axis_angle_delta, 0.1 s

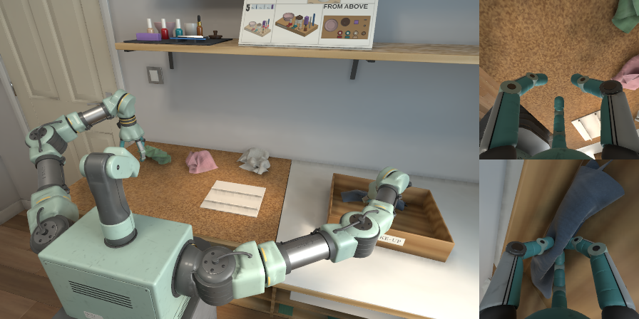R 634 -673 28, 65 -6 -76, -75 9 -65, 15, tips 0 -18 146, 12 7 145, -11 7 145. L 510 295 150, 9 0 -100, 100 4 9, 44, tips 0 30 146, 26 -15 147, -26 -15 147. Base. Camera -332 -365 666, 85 22 -47, 25 -97 1

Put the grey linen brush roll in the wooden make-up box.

right position: -0.2 0.1 0.2; gripper: 3.5; thumb: 0.0 -0.7 0.1; index: 0.8 0.4 0.2; middle: -0.9 0.4 0.2
left position: 0.0 0.0 0.0; rotation: -1.00 0.05 0.06 0.1; gripper: 4.4; thumb: 0.0 0.0 0.1; index: 0.0 0.0 0.0; middle: 0.0 0.0 0.0
base: 0.0 0.0 0.0
